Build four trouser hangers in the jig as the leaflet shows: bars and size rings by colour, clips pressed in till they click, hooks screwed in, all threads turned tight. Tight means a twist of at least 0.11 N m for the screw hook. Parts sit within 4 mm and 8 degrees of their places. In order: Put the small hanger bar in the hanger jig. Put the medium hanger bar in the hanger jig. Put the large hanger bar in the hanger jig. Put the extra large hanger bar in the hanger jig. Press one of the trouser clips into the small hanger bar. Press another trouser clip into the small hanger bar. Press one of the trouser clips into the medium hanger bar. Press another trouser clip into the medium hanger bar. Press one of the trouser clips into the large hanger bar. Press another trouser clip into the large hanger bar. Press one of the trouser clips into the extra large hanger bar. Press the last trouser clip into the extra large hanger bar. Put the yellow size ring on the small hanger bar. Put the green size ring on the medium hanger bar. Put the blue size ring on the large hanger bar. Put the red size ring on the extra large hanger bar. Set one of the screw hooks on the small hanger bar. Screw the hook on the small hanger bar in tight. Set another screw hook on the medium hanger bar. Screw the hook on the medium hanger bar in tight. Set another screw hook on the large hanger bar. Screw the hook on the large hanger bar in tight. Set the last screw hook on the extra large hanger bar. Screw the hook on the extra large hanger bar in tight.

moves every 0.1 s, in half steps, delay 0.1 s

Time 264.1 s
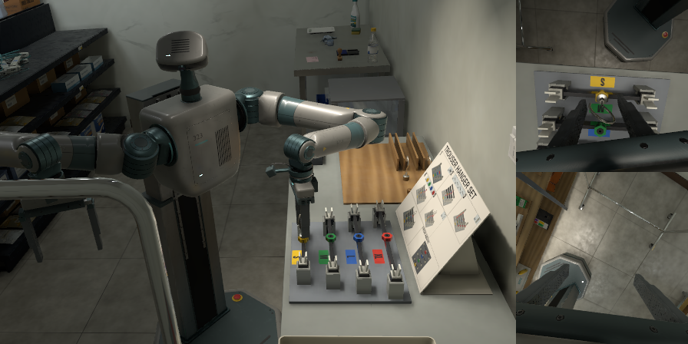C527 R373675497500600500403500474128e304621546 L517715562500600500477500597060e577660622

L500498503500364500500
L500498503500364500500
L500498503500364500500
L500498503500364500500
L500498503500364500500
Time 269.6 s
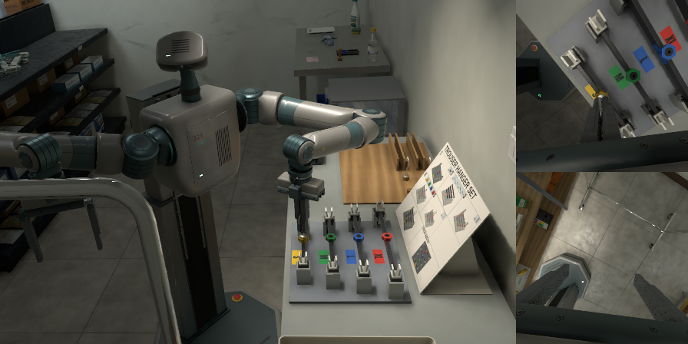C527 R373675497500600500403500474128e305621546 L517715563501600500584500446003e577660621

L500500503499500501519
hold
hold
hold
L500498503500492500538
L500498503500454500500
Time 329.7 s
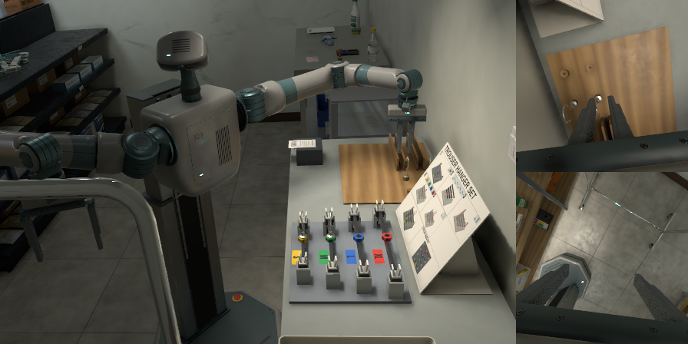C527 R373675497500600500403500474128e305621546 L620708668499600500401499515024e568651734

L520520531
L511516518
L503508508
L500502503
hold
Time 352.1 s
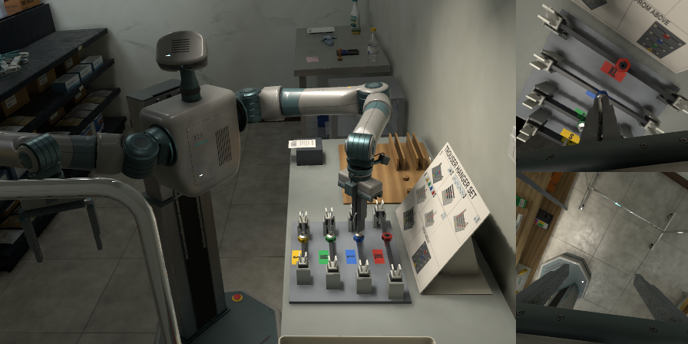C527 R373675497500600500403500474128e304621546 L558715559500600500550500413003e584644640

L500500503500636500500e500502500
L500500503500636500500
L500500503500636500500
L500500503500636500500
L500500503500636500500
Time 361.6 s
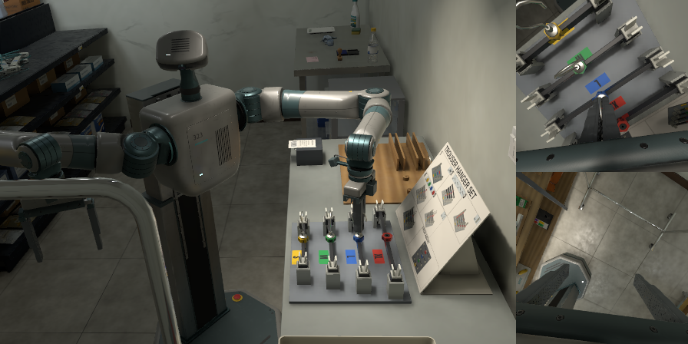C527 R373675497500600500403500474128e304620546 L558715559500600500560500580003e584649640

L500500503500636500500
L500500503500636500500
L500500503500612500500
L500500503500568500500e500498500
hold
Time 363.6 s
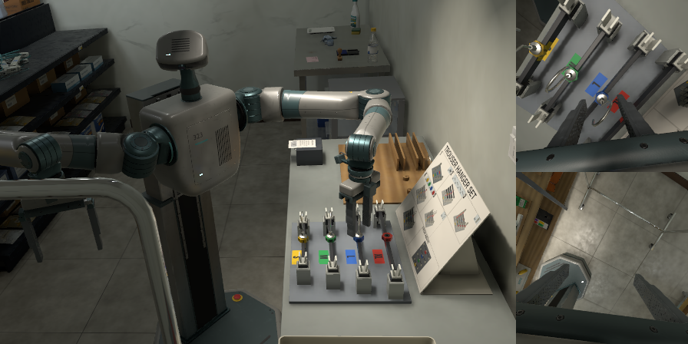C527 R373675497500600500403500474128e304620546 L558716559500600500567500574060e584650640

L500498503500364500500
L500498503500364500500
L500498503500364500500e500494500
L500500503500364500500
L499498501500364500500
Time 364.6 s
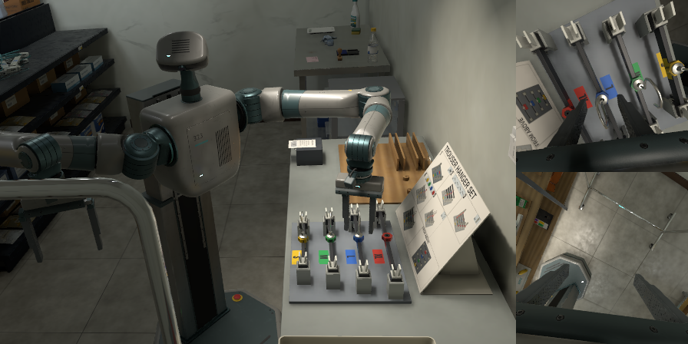C527 R373675497500600500403500474128e304621546 L558716559500600500403500524060e584648640

L499498504500364500500e498492496
L500498503500364500500
L500498503500364500500
L500500503499364501500
L500500503499364501500e500498500
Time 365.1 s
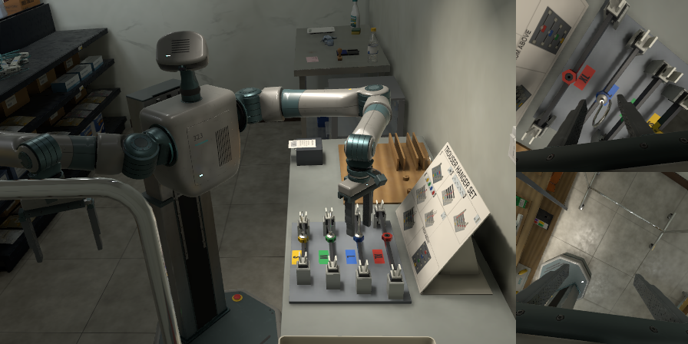C527 R373675497500600500403500474128e304621546 L558715559501600500429501429060e584646640

L500498503499364501500
L500498503500364500500
L500498503500364500500e498492496
L500498503500364500466
L500498503500364500500
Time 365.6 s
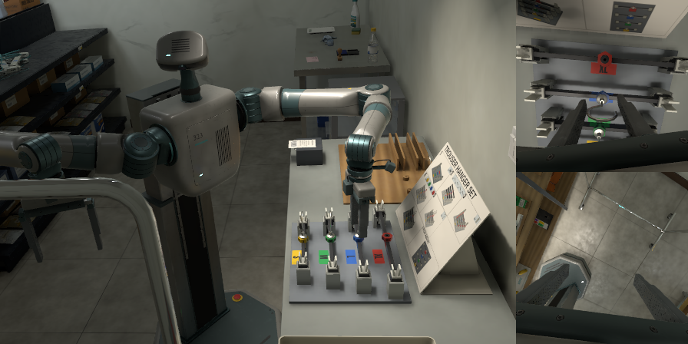C527 R373675497500600500403500474128e304621546 L558716559500600500524500403060e584646640

L499498504500372500500e499492499
L499498501500410500500
hold
L500498503499484501500
L500498503499496501474
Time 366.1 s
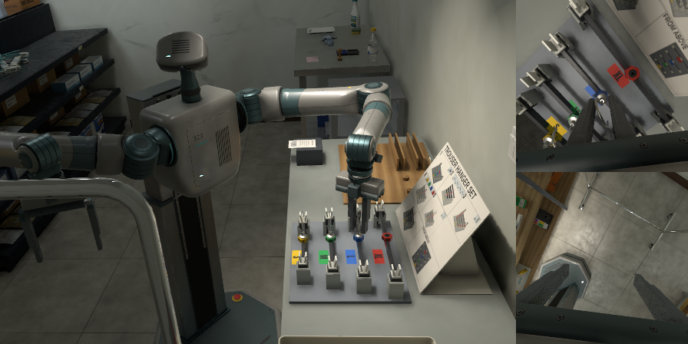C527 R373675497500600500403500474128e304621546 L558715559500600501581500441026e584644640

hold
L500498503
hold
L500498503499508499500
L500498503499546499500
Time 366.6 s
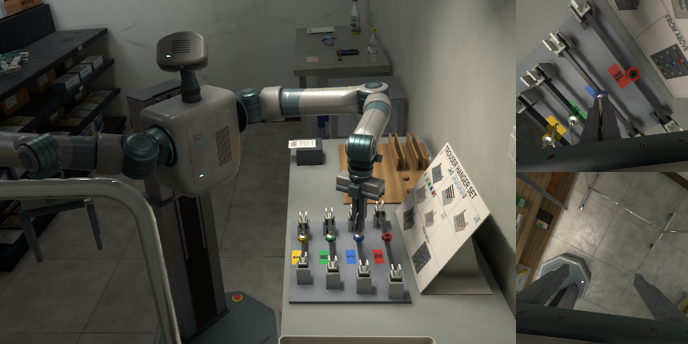C527 R373675497500600500403500474128e304621546 L558715559500600500581500442003e584644640

L500500503500590500500
L500500503500622500500
L500500503500634500500e500504497
L499500504500638500500
L500500503500638500500
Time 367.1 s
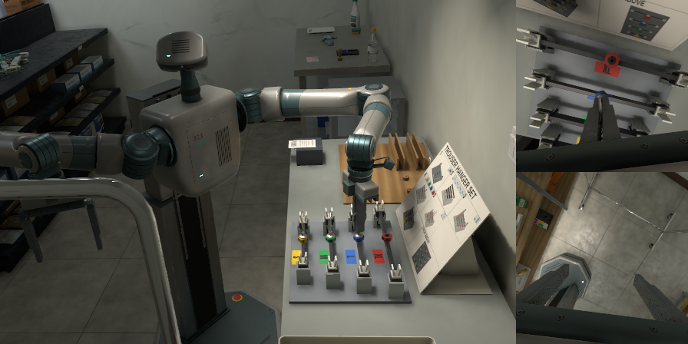C527 R373675497500600500403500474128e304621546 L558716559500600500521500402003e584646640

L500500503500638500500
L500500503500638500500e500504500
L500500503500638500500
L500500503500638500500
L499500501500638500500
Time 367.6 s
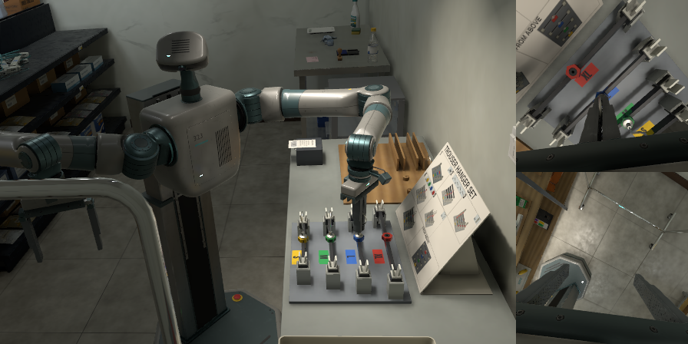C527 R373675497500600500403500474128e304621546 L558716559500600500426500432003e584647640

L499500501500632500500e500506497
L499500501500608500500
L499500501500576500500
L499500501500542500500
hold
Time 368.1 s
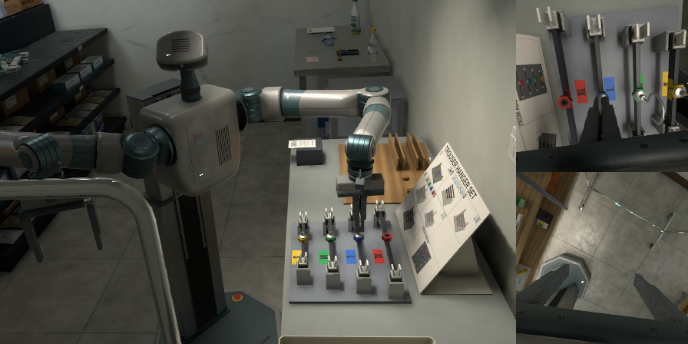C527 R373675497500600500403500474128e304620546 L558716559500600500400500507003e584648640

hold
hold
hold
L499500501500502500521
hold
hold
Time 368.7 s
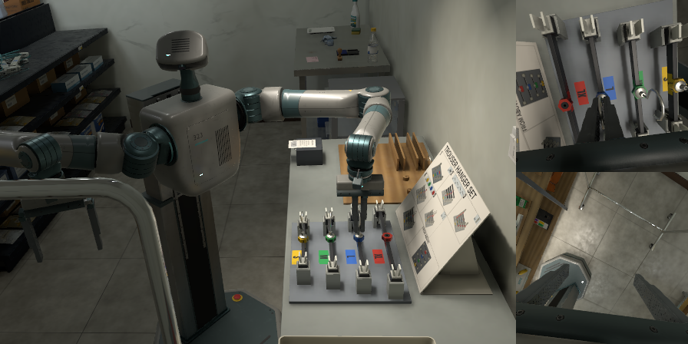C527 R373675497500600500403500474128e304620546 L558716559500600500401500511023e584648640

hold
L499488504
L499474504
L500444503
L500412503e496448502
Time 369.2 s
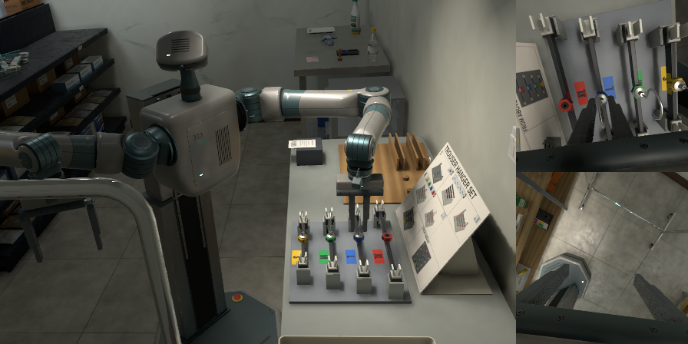C527 R373675497500600500403500474128e304620546 L558714559500600500401500512024e584647640

L511398518
L529406542
L551432572
L569462594
L579486607
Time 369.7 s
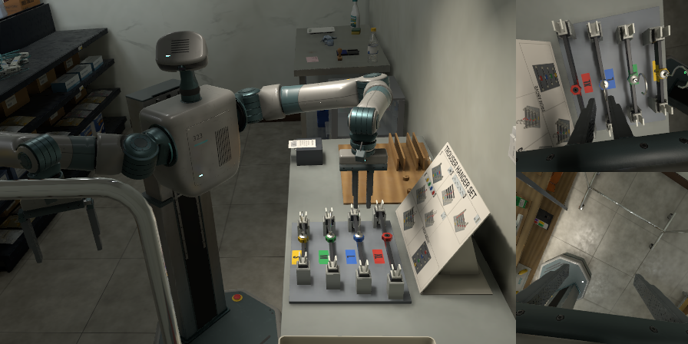C527 R372675497500600500403500474128e304621546 L562696564501600500401501512024e585637646

L583500611e514506617
L580504611
L580504611500498500500
L580504611
L582506613
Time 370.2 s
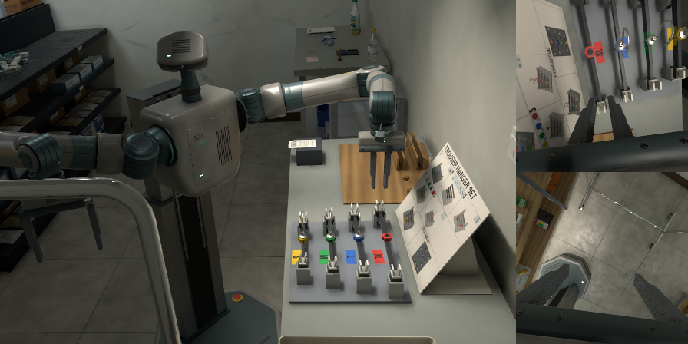C527 R373675497500600500403500474128e304621546 L580695587500600500401500512024e588639672

L583508611
L583510611e486514597
L582512610e483512592
L580512611e480508586
L580514611
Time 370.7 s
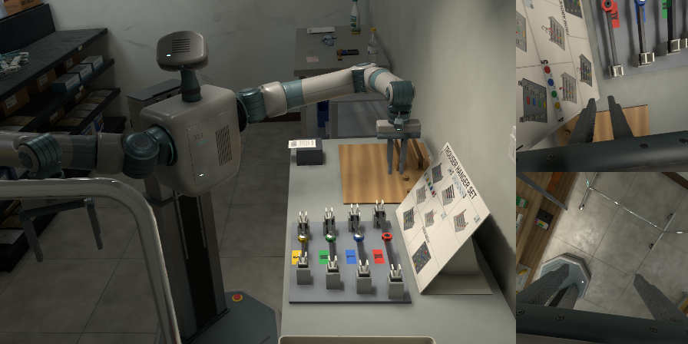C527 R373675497500600500403500474128e304621546 L598697611500600499401500511024e586643695

L582516610
L580518608
L580520608
L580520608501498499500
L579520610
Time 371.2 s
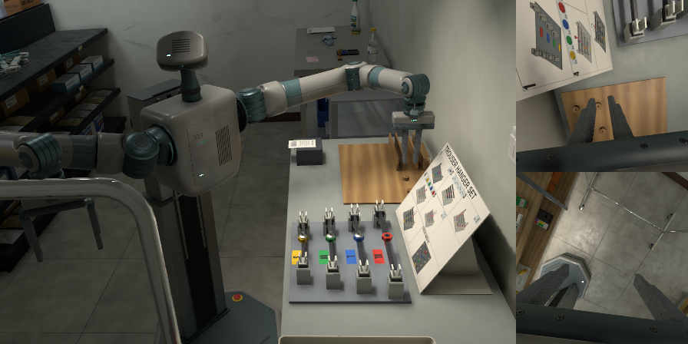C527 R373675497500600500403500474128e305621546 L616701635499600499401500511024e581646711

L579520610
L580520608e482504535
L579524604
L573524599
L562526584
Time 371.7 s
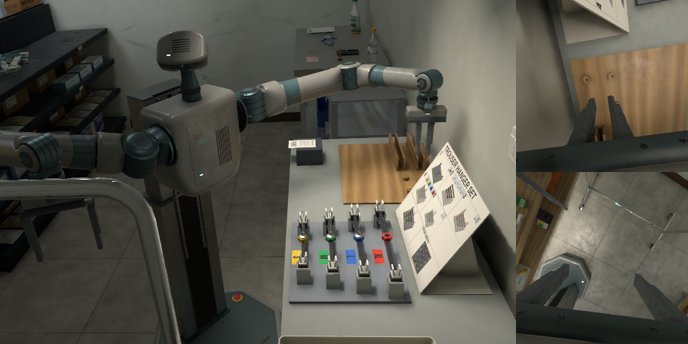C527 R373675497500600500403500474128e305621546 L634706658499600500401499510024e577649720

L548526567
L531522543
L518516524
L506510511
L502506504
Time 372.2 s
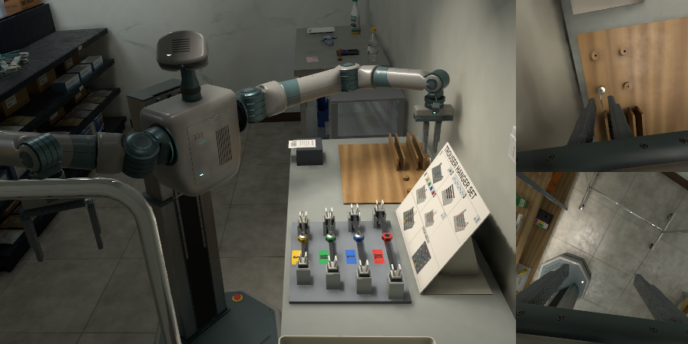C527 R373675497500600500403500474128e305621546 L644712672499600500401499510024e576650721

hold
hold
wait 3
L496496499
hold
L497496497
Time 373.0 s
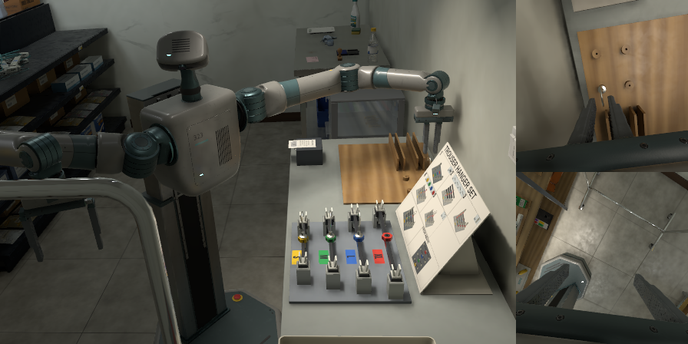C527 R373675497500600500403500474128e305621546 L645713672500600500401500510024e576651722

hold
hold
hold
hold
L497510503
L497524503
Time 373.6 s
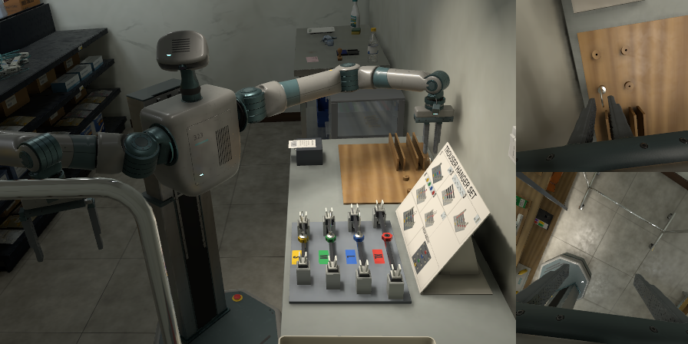C527 R373675497500600500403500474128e305621546 L644713671500600500401500510024e576651721

L497546503
L499560501
L499568501
L499566501
L499554501
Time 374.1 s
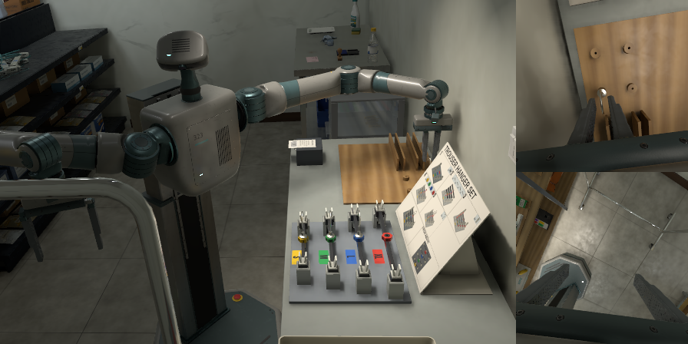C527 R373675497500600500403500474128e305621546 L644723672500600500401500510024e576653722

L497542500e501506499
L497528500e501500499
L497516500
L499508501
hold
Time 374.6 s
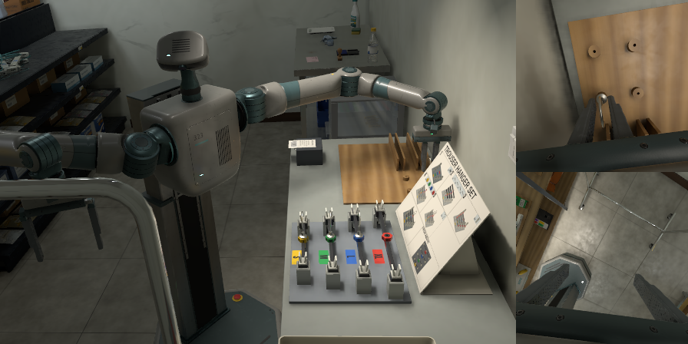C527 R373675497500600500403500474128e305621546 L644732672500600500401500510024e576655721

hold
L499498501500500500476
hold
hold
hold
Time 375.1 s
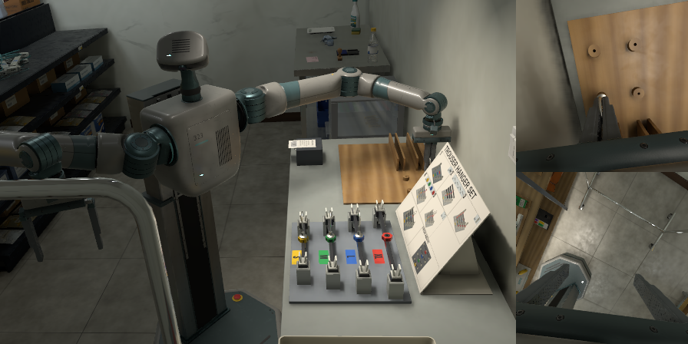C527 R373675497500600500403500474128e305621546 L644732672500600500401500510003e576655721

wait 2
L499482499
L499460499
L499424501
L496396499
L487378488
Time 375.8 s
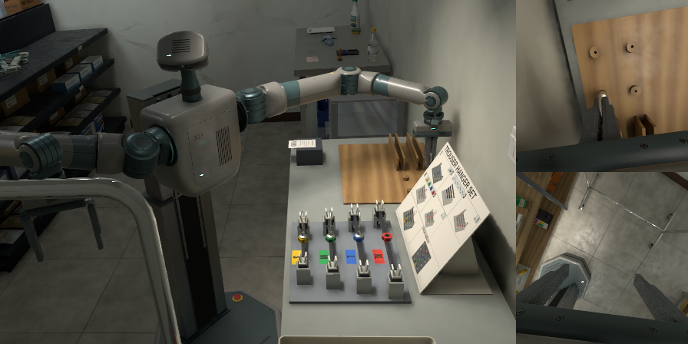C527 R373675497500600500403500474128e305621546 L645725672500600500401500510003e576654722

L474378472
L451404446
L432434423e505480488
L418466406e506488487
L412484400499498501500e510490480
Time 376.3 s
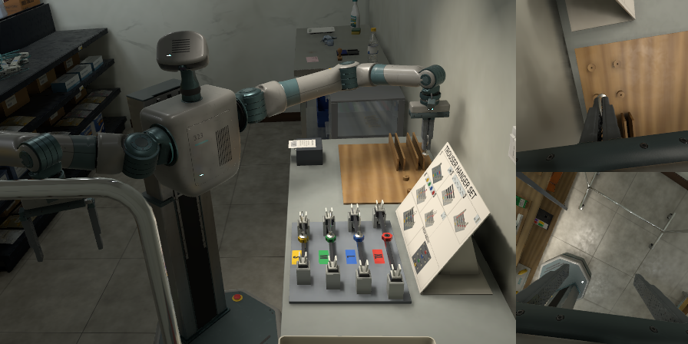C527 R373675497500600500403500474128e305621546 L636704662501600500401501510003e576649721

L409496398e514492472
L409500395
L411500392
L415500390
L418500387
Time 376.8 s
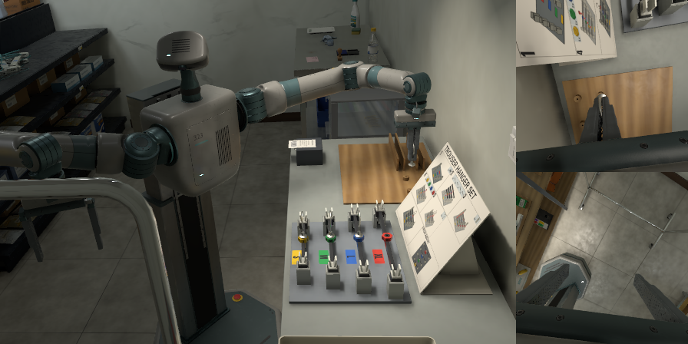C527 R373675497500600500403500474128e305621546 L617703639501600500400501509003e579647715

L424498384
L429498381e529486410
L433498379
L440498378
L444498376
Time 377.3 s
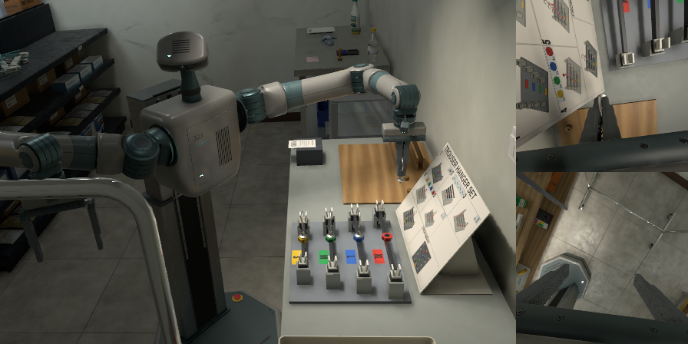C527 R373675497500600500403500474128e305621546 L602703613500600500400500509003e585645698

L448500374500498500500
L450500373
L451498374e505490376
L451498374e498488375
L451498374
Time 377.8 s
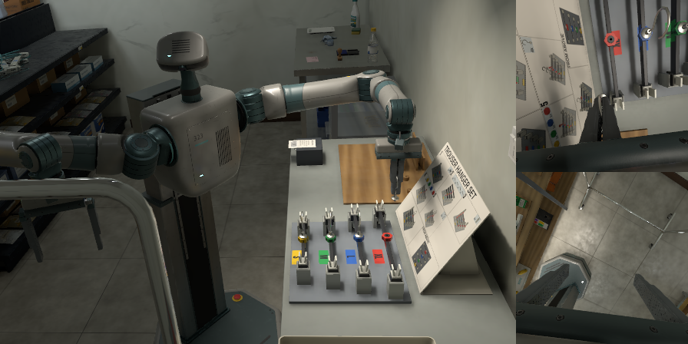C527 R373675497500600500403500474128e305621546 L591703585500600501400500508003e588644672

L451500374
L454504379
L459508392
L466514414
L476518439e484508440
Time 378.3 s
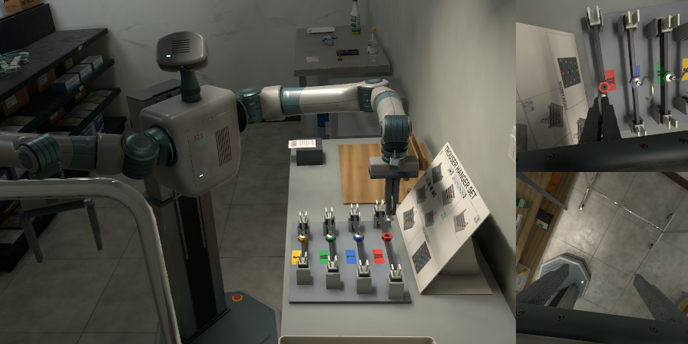C527 R373675497500600500403500474128e304621546 L581704558500600501400500509003e585643645

L487520467e489504464
L495516485e495506482
hold
hold
L499500501
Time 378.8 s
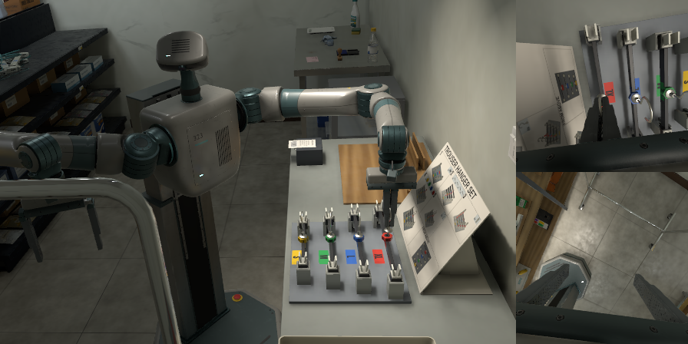C527 R373675497500600500403500474128e304621546 L578708552500600500400500509003e583644637

hold
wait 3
L502498504
L502498507
L502498507
hold
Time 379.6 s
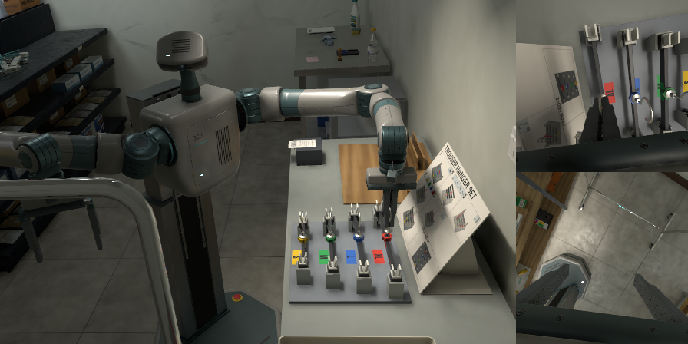C527 R373675497500600500403500474128e304621546 L578708552500600500400500509003e583644637

hold
hold
L500492506
L501488508
L501492514
L500500518
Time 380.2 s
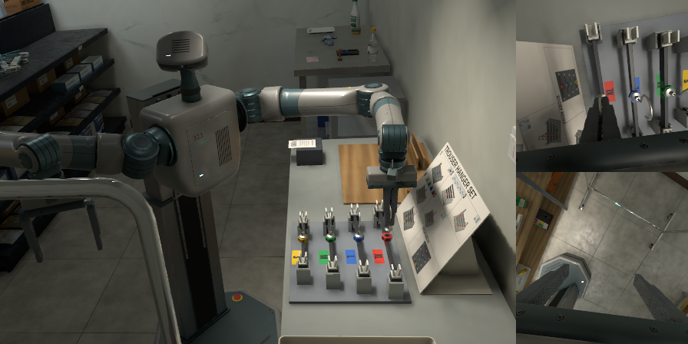C527 R373675497500600500403500474128e304621546 L579707553500600500400500509003e583644637

L500510516
L501516508
L502518504
L500514503
hold
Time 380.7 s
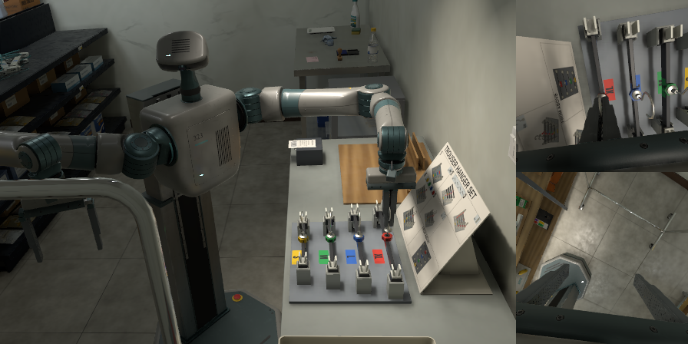C527 R373675497500600500403500474128e304621546 L579709554500600500400500509003e584645639

hold
hold
L500504503
L500508503
L500508503
L500506503
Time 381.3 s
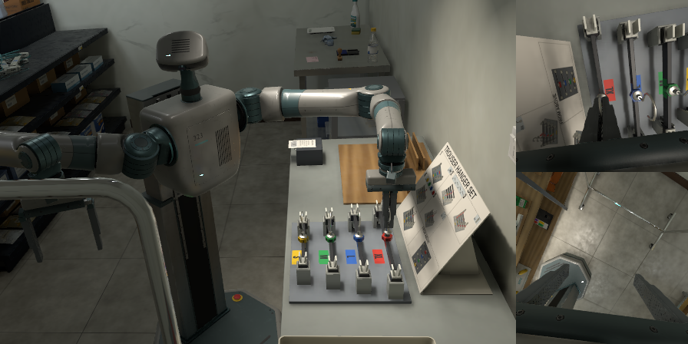C527 R373675497500600500403500474128e304621546 L579711555500600500400500509003e584646639

hold
hold
hold
L500504503
L500508503
L500508503
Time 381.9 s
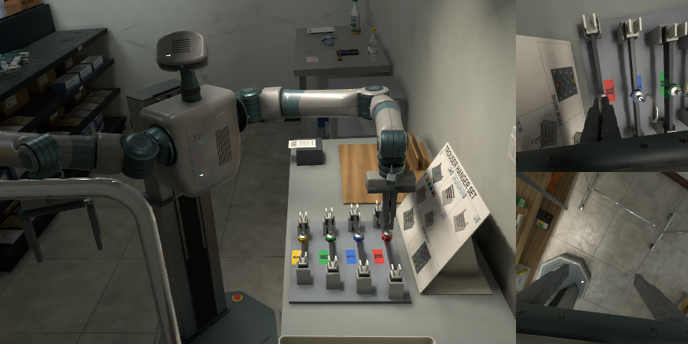C527 R373675497500600500403500474128e304621546 L579712555500600500400500509003e584647639

L500506503
hold
hold
L500494503
L499484501
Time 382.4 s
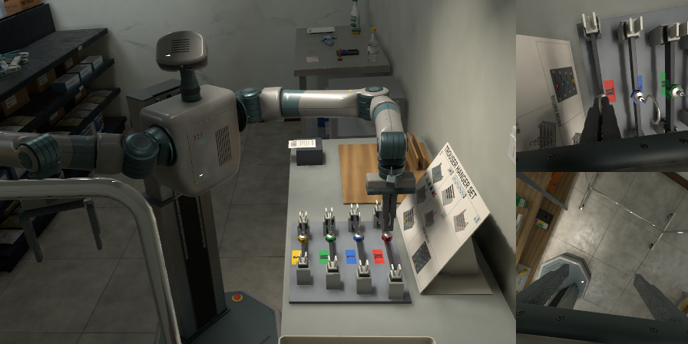C527 R373675497500600500403500474128e304621546 L579713555501600500400501509003e584648639

L498474496
L498468490
L498474490
L498482493
hold
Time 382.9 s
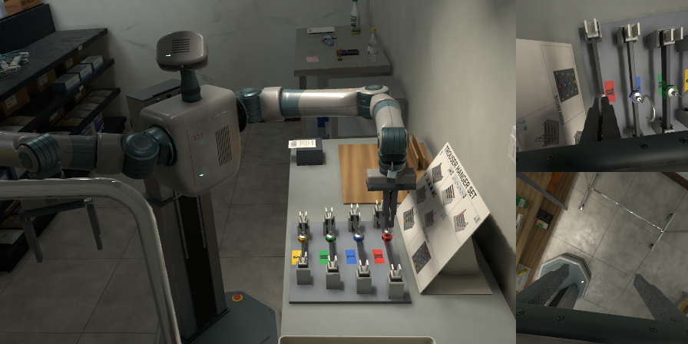C527 R373675497500600500403500474128e304621546 L579709553500600500400500509003e583645638

L500496500
hold
hold
hold
L501504514
L502510525
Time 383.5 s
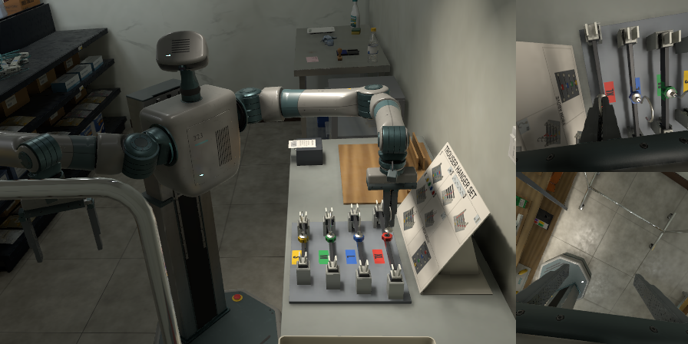C527 R373675497500600500403500474128e304621546 L579708552500600500400500509003e583645637

L503516532e509504529
L502518531
L500518521
L499520510
L500518506
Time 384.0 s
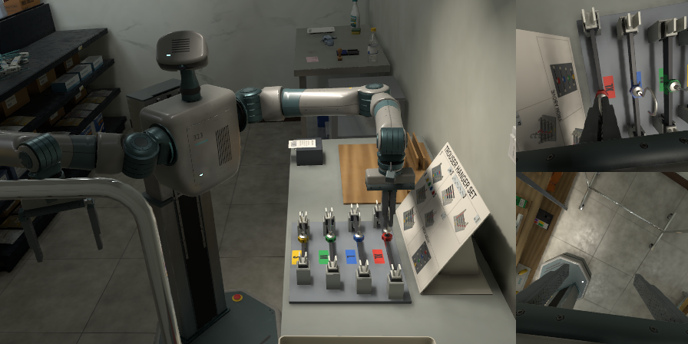C527 R373675497500600500403500474128e304621546 L579712557500600500400500509003e585646642

L502514504500506500500
L502508504499546501500
L499502504500590500500
L499502504500622500500e500506497
L500502503500634500500
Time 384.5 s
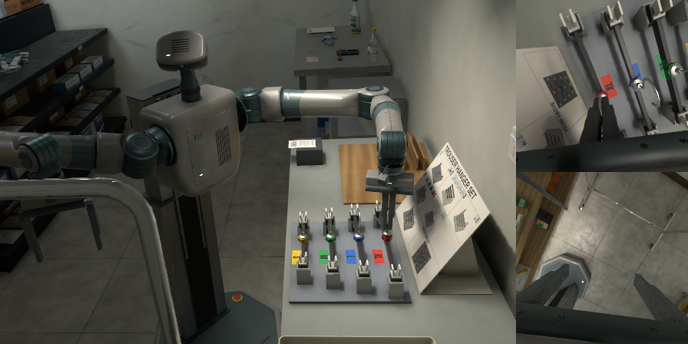C527 R373675497500600500403500474128e304621546 L579714557500600500408500540003e585648642

L500502503500638500500
L499502504500638500500e498500496
L499502504500638500500
L499502504500638500500
L499502504500640500500e500502497
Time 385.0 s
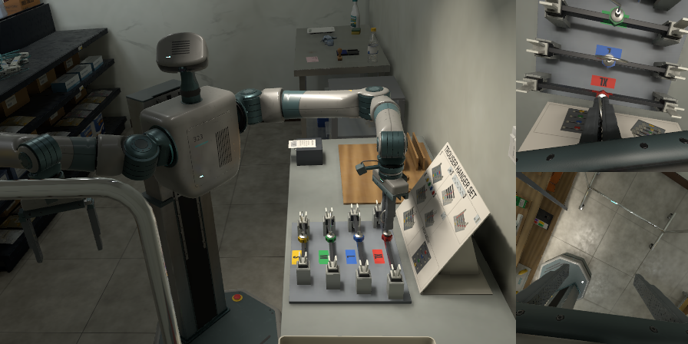C527 R373675497500600500403500474128e305622546 L579714557500600500487500599003e585649642

L500502503500640500500
L500502503500640500500
L500502503500638500500
L499502504500638500500e500504500
L499502504500630500500
